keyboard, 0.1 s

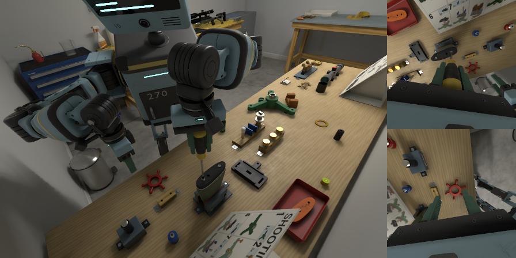R -256 438 364, 0 100 0, -64 -1 77, 52. L -12 321 305, -1 100 0, -99 -1 -12, 29. Base. Camera 619, -6 65 76, 100 9 0

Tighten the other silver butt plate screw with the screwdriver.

L> q12 x29
